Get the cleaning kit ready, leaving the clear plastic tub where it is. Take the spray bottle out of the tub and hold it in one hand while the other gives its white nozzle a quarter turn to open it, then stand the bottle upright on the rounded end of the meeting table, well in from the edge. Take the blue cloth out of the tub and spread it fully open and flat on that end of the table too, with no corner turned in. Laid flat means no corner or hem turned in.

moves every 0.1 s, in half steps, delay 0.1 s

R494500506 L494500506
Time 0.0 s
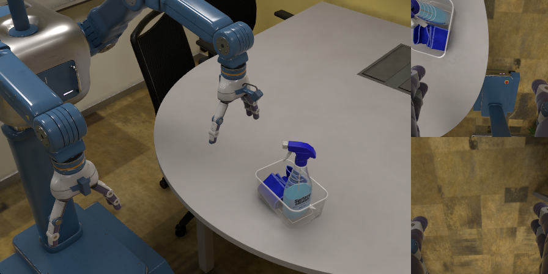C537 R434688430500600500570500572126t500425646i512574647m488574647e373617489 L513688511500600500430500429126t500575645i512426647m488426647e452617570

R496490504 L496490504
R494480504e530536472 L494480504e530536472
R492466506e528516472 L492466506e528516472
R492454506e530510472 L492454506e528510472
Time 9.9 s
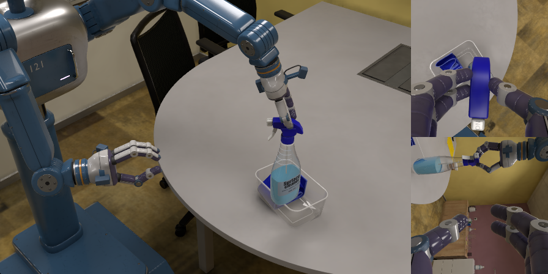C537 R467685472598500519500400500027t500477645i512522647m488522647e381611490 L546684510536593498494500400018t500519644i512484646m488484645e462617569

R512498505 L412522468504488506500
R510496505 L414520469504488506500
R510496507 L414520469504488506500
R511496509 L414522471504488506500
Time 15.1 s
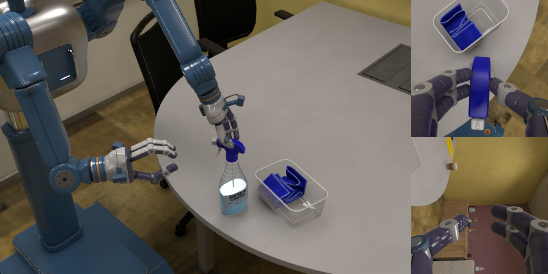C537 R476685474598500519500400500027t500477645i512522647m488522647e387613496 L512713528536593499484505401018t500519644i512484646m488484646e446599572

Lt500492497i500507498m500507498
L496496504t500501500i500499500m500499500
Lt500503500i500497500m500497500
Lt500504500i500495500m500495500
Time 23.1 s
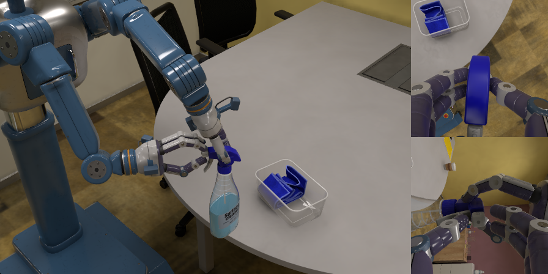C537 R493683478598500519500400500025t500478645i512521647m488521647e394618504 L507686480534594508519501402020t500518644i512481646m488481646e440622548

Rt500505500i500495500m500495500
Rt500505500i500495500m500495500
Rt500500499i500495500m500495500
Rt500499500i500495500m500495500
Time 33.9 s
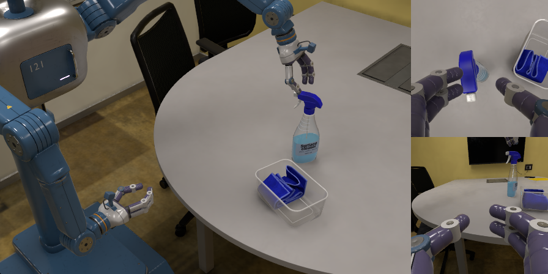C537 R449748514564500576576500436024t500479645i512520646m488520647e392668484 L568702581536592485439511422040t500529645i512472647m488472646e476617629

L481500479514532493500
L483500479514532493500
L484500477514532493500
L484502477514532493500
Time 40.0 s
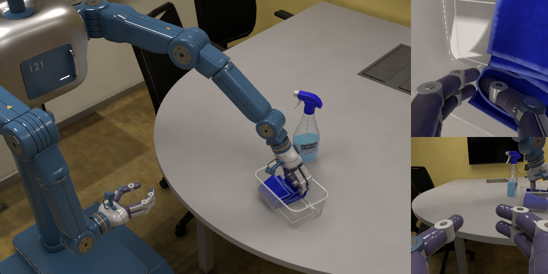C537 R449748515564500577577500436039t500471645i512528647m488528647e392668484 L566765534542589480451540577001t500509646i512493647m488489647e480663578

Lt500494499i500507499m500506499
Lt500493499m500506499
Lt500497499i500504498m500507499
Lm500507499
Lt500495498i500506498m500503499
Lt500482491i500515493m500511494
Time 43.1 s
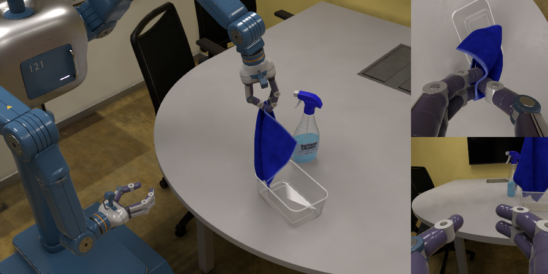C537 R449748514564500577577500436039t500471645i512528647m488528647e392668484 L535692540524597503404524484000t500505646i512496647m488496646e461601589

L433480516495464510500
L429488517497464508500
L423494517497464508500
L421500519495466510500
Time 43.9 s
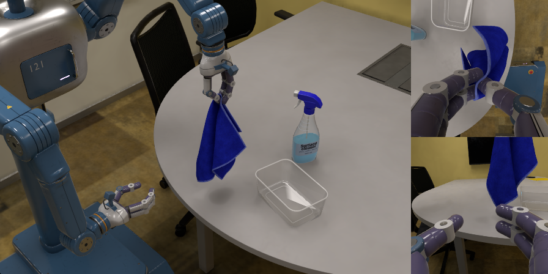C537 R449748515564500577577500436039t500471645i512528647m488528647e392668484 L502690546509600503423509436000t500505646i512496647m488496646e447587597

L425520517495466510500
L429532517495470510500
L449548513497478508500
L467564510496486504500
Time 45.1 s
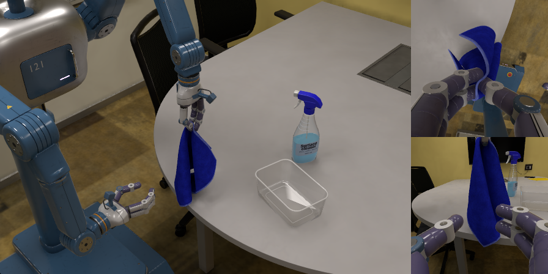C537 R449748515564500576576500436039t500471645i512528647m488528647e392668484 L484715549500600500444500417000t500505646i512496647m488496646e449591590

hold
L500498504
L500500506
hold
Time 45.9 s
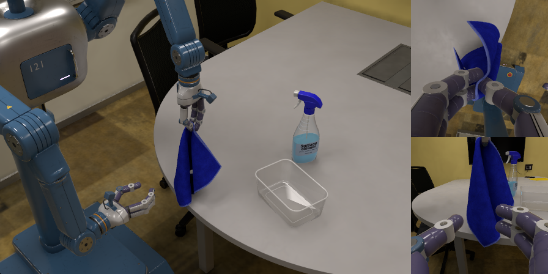C537 R449748515564500576576500436039t500471645i512528647m488528647e392668484 L484715549500600500443500418000t500505646i512496647m488496646e449591590

hold
hold
hold
hold
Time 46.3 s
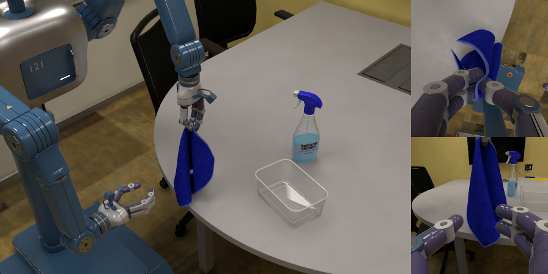C537 R449748515564500576576500436039t500471645i512528647m488528647e392668484 L484715549500600500443500418000t500505646i512496647m488496646e449591590

hold
hold
hold
hold
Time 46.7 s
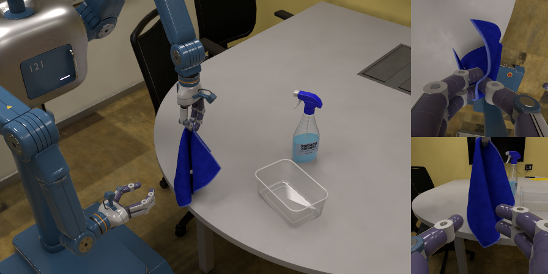C537 R449748515564500576576500436039t500471645i512528647m488528647e392668484 L484715549500600500443500418000t500505646i512496647m488496646e449591590

hold
hold
hold
hold
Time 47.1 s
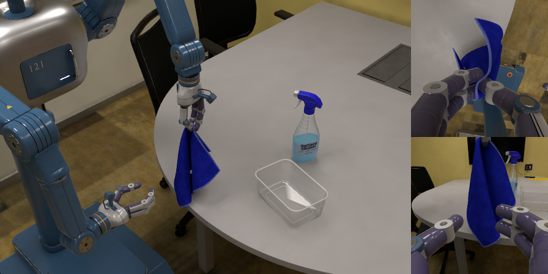C537 R449748515564500576576500436039t500471645i512528647m488528647e392668484 L484715549500600500443500418000t500505646i512496647m488496646e449591590

hold
hold
hold
hold
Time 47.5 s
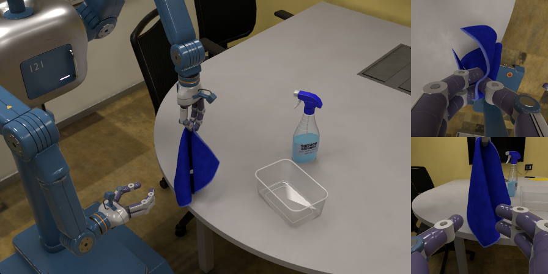C537 R449748515564500577577500436039t500471645i512528647m488528647e392668484 L484715549500600500443500418000t500505646i512496647m488496646e449591590

hold
hold
hold
hold
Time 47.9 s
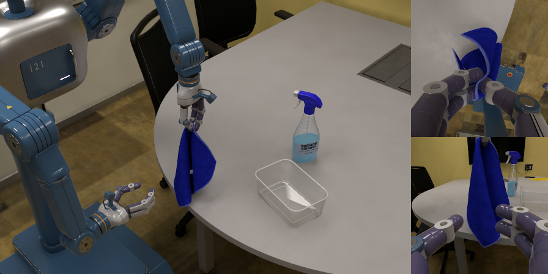C537 R449748515564500577577500436039t500471645i512528647m488528647e392668484 L484715549500600500443500418000t500505646i512496647m488496646e449591590

hold
hold
hold
hold
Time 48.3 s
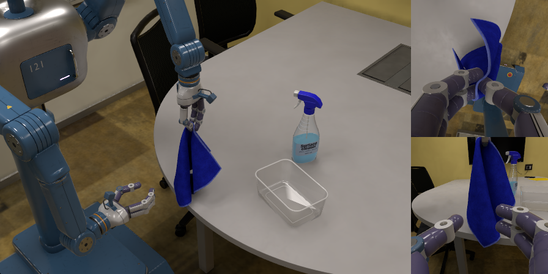C537 R449748515564500577576500436039t500471645i512528647m488528647e392668484 L484715549500600500443500418000t500505646i512496647m488496646e449591590

hold
hold
hold
hold
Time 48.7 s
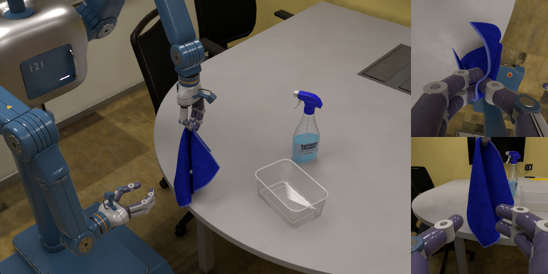C537 R449748515564500576576500436039t500471645i512528647m488528647e392668484 L484715549500600500443500418000t500505646i512496647m488496646e449591590

hold
hold
hold
hold
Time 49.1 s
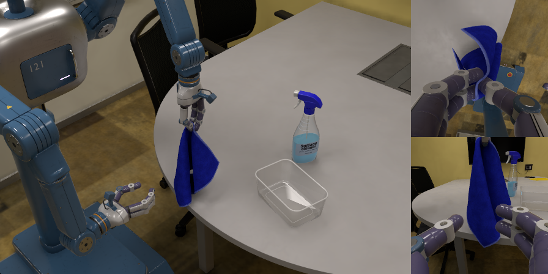C537 R449748515564500576576500436039t500471645i512528647m488528647e392668484 L484715549500600500443500418000t500505646i512496647m488496646e449591590

hold
hold
hold
hold
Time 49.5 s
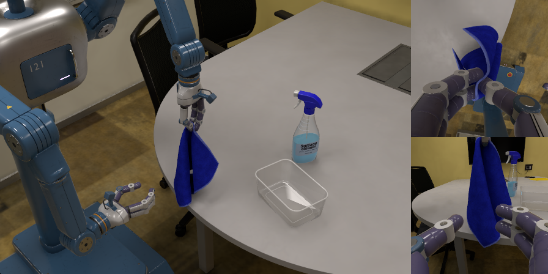C537 R449748515564500577576500436039t500471645i512528647m488528647e392668484 L484715549500600500443500418000t500505646i512496647m488496646e449591590

hold
hold
hold
hold
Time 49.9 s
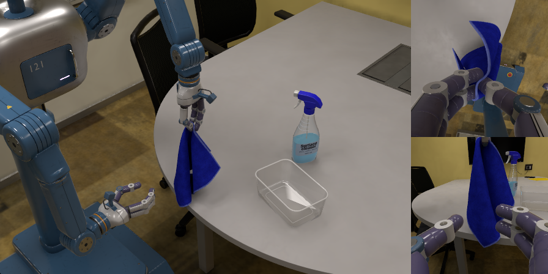C537 R449748515564500577577500436039t500471645i512528647m488528647e392668484 L484715549500600500443500418000t500505646i512496647m488496646e449591590

hold
hold
hold
hold
hold
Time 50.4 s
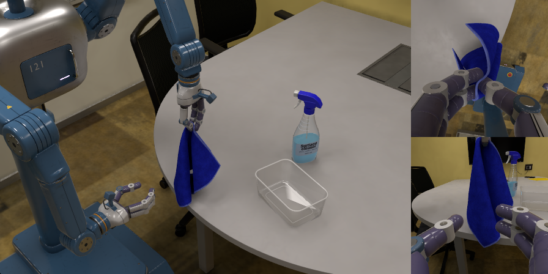C537 R449748515564500577577500436039t500471645i512528647m488528647e392668484 L484715549500600500443500418000t500505646i512496647m488496646e449591590

hold
hold
hold
L500478504500502500500
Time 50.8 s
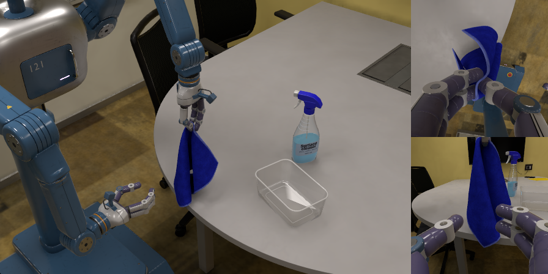C537 R449748515564500577577500436039t500471645i512528647m488528647e392668484 L484715549500600500443500418000t500505646i512496647m488496646e449591590

L500458504500506500500
L498436504500512500500
L496420506500518500500
L496424506500526500500
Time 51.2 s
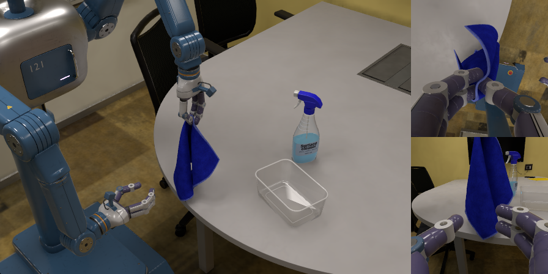C537 R449748514564500577577500436039t500471645i512528647m488528647e392668484 L484707549500600500439500421000t500505646i512496647m488496646e445587594

L498442504500532500500
L500462502502536500500
L500480502502538500500
L500490502500536500500
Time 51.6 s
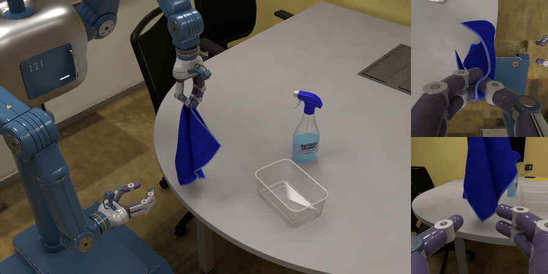C537 R448747515564500577577500436039t500471645i512528647m488528647e392668484 L484695549500600500422500437000t500505646i512497647m488495646e439583599

L498494504500536500500
L498494506500536500500
L498494506500538500500
L498494504500538500500
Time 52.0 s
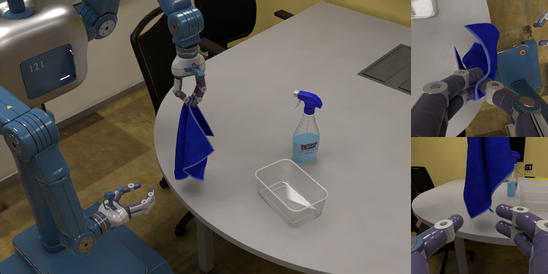C537 R449748515564500577576500436039t500471645i512528647m488528647e392668484 L484693549500600500408500461000t500505646i512497647m488495646e438582600

L498494502500536500500
L498494502500536500500
L498494504500536500500
L498494504500536500500
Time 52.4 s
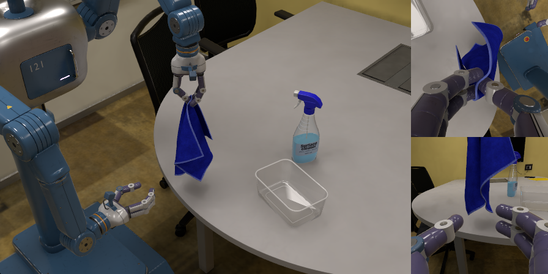C537 R449748514564500576576500436039t500471645i512528647m488528647e392668484 L484693549500600500401500489000t500505646i512497647m488495646e438582600

L498494504500536500500
L498496504500536500500
L498496504500536500500
L496498504500536500500
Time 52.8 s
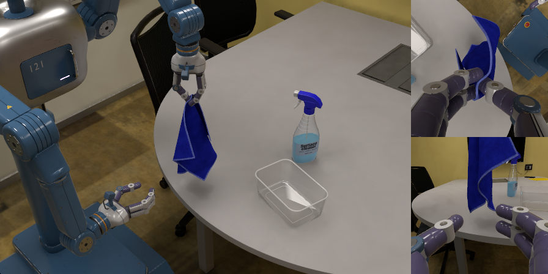C537 R449748515564500576576500436039t500471645i512528647m488528647e392668484 L484692549500600500401500517000t500505646i512496647m488495646e437582600

L496498504500536500500
L496498504500538498500
L498498504500536498500
L498500504500536500500
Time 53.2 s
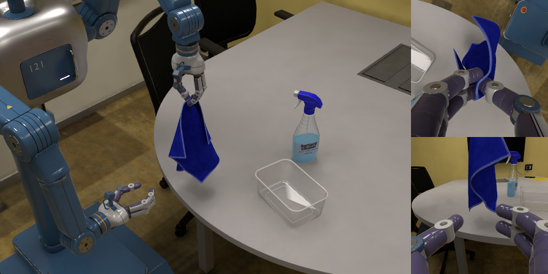C537 R449748515564500577577500436039t500471645i512528647m488528647e392668484 L484692549500600500410500544000t500505646i512496647m488495646e437582600

L498502504500536500500
L496502504500536500500
L496500504500536500500
L496500504500536500500
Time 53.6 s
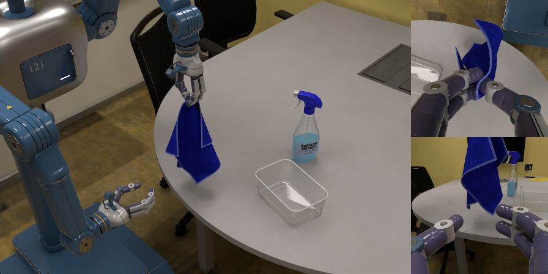C537 R449748515564500576576500436039t500471645i512528647m488528647e392668484 L484693549500600500426500567000t500505646i512496647m488495646e437582600

L496502504500538500500
L496502504500538500500
L498502504500536500500
L498502504500536500500
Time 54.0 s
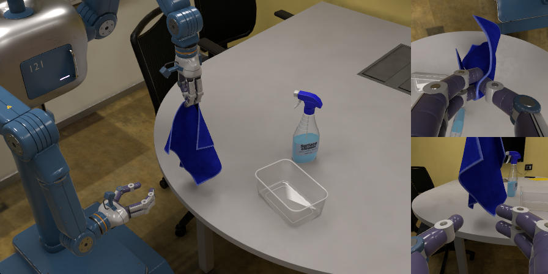C537 R448748515564500576576500436039t500471645i512528647m488528647e392668484 L483693549500600500448500585000t500505646i512496647m488495646e437582600

L496502502500536500500
L496508502500536500500
L496520504500534500500
L496538504500528500500
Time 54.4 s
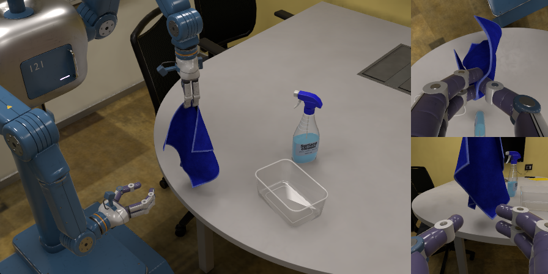C537 R449748515564500576576500436039t500471645i512528647m488528647e392668484 L483695549500600500470500595000t500505645i512496647m488495646e438583599

L496556502500520500500
L496562500500512498500
L496558502500506498500
L496548504500504500500
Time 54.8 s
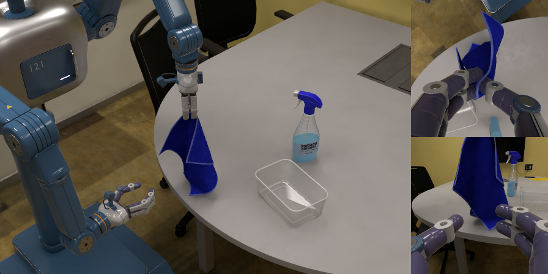C537 R449748515564500576576500436039t500471645i512528647m488528647e392668484 L482706549500600500489500599000t500505645i512496648m488495646e443586593

L496540504498504500500
L498520504
L498506504
hold
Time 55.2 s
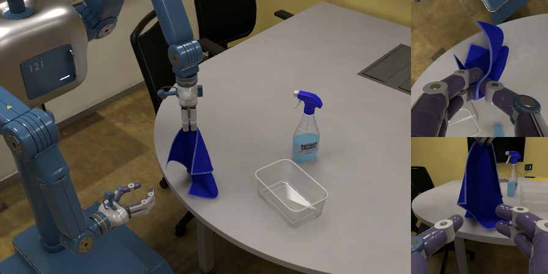C537 R449748515564500576576500436039t500471645i512528647m488528647e392668484 L482715549500600500492500600000t500505645i512496648m488495646e447590589

hold
hold
hold
hold
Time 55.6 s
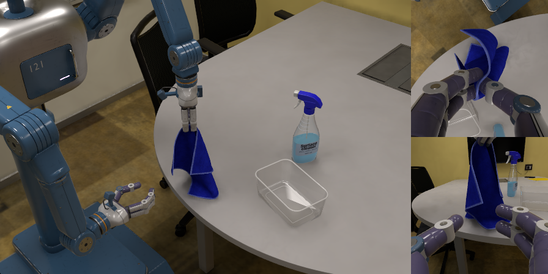C537 R448748514564500577577500436039t500471645i512528647m488528647e392668484 L482715549500600499492500600000t500505645i512496648m488495646e447590589

hold
hold
hold
hold
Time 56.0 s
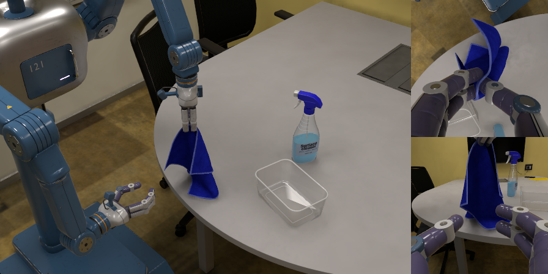C537 R449748515564500577577500436039t500471645i512528647m488528647e392668484 L482715549500600499492501600000t500505645i512496648m488495646e447590589

hold
hold
hold
hold
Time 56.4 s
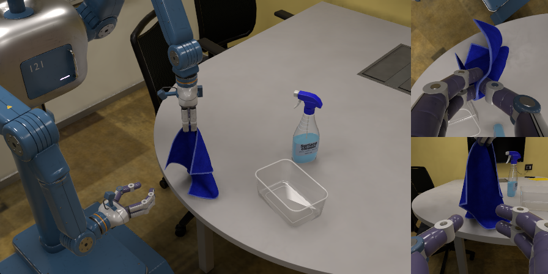C537 R449748515564500577576500436039t500471645i512528647m488528647e392668484 L482715549500600499492501600000t500505645i512496648m488495646e447590589

hold
hold
hold
hold
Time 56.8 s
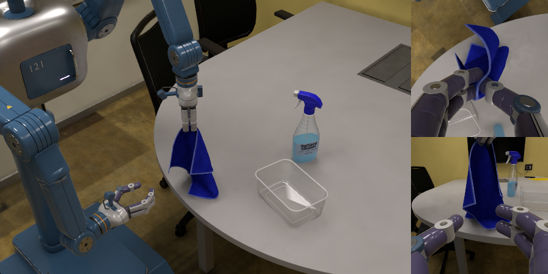C537 R449748515564500576576500436039t500471645i512528647m488528647e392668484 L482715549500600499492501600000t500505645i512496648m488495646e447590589

hold
hold
R513498509500498500500t500501500i500499500m500499500
R529498516t500509498i500493499m500493499
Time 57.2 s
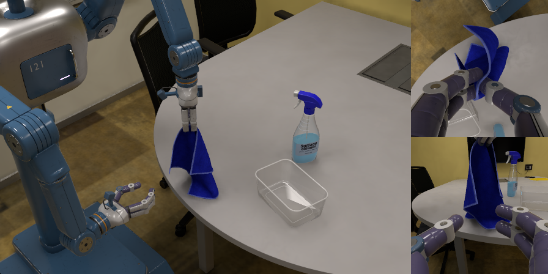C537 R449748515564500577577500436039t500471645i512528647m488528647e392668484 L482715549500600499492501600000t500505645i512496648m488495646e447590589

R546498525500496500500t500504500i500496500m500496500
R556498528500494500500t500510497i500492498m500492498
R562498530500494500500t500499501i500500501m500500501
R560498530500496500500i500501501m500501501
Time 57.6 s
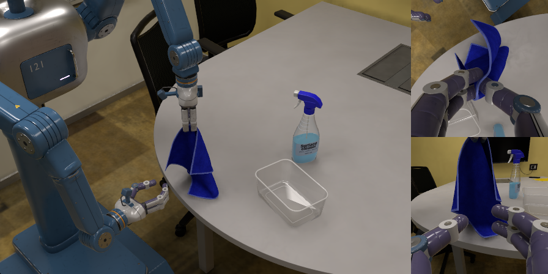C537 R460748519561500579579500439025t500479644i512522646m488522646e396671489 L482715549500600499492501600000t500505645i512496648m488495646e447590589

R560496530500496500500
R558496532500496500500t500498501i500501500m500501500
R548494533500496500500
R538494536t500499500
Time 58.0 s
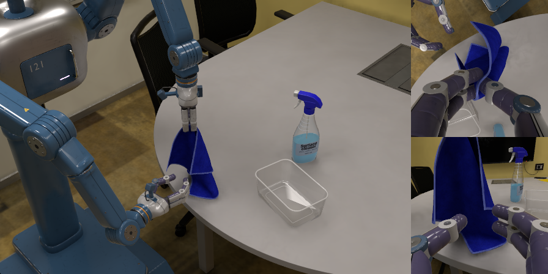C537 R474748525557500582582500443031t500476646i512524647m488524647e398678497 L482715549500600499492501600000t500505645i512496648m488495646e447590589

R528492536
R520490537
R514490535
R510490531500500498500
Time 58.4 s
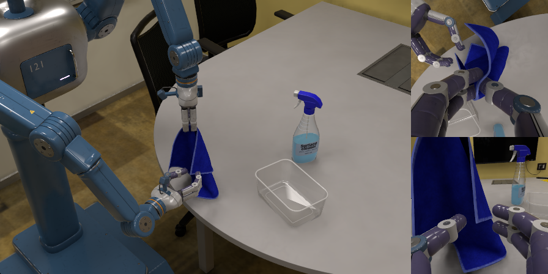C537 R482749532557500582582500443031t500475645i512524647m488524647e399683502 L482715549500600499492501600000t500505645i512496648m488495646e447590589

hold
R491490511
R488488507
hold
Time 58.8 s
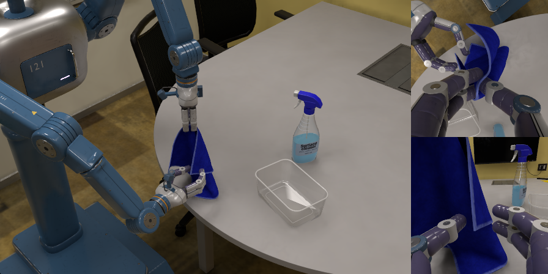C537 R484749535557500582582499443031t500475645i512524647m488524647e399686505 L482715549500600499492501600000t500505645i512496648m488495646e447590589

hold
Rt500502500i500498500m500497500
Rt500505500i500495500m500495500
Rm500495500
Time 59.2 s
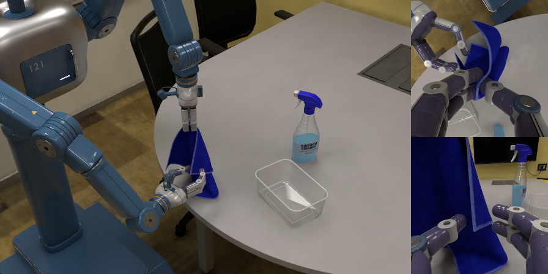C537 R484749535557500582582499443030t500476645i512523647m488523647e399685505 L482715549500600499492501600000t500505645i512496648m488495646e447590589

Rt500505500i500495500m500495500
Rt500505500i500495500m500495500
Rt500505500i500495500m500495500
Rt500505500i500495500m500495500
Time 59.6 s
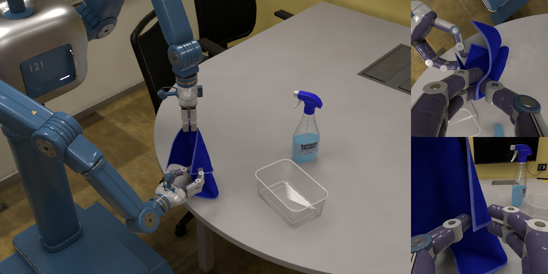C537 R484749535557500582582499443017t500482645i512517647m488517647e399685505 L482715549500600499492501600000t500505645i512496648m488495646e447590589

Rt500505500i500495500m500495500
Rt500505500i500495500m500495500
Rt500505500i500495500m500495500
Rt500505500i500495500m500495500
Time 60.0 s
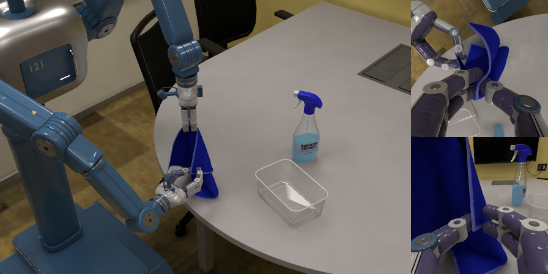C537 R484749535557500582582499443006t500488645i512511647m488511647e399685505 L482715549500600499492501600000t500505645i512496648m488495646e447590589

Rt500505500i500495500m500494500
Rt500505500i500495500m500494500
Rt500505500i500494500m500494500
Rt500506499i500494499m500494499
